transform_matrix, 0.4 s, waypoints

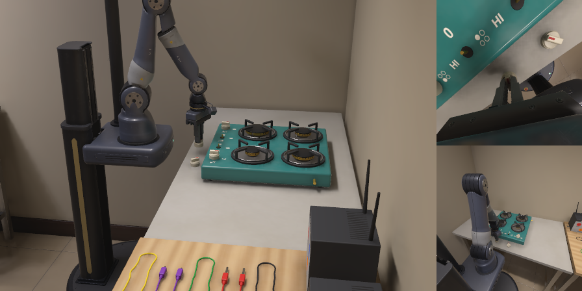R 292 43 898, 0 0 -100, -39 -92 0, 10. Base. Camera 634 -1807 1650, -13 91 -38, 99 14 0
matrix: 0.922 -0.388 -0.002 0.292 -0.388 -0.922 -0.004 0.043 0.000 0.005 -1.000 0.898; gripper: 0.010
base: 0.000 0.000 0.000

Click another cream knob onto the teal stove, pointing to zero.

matrix: 0.972 -0.233 0.002 0.335 -0.233 -0.972 -0.004 0.048 0.003 0.004 -1.000 0.963; gripper: 0.000
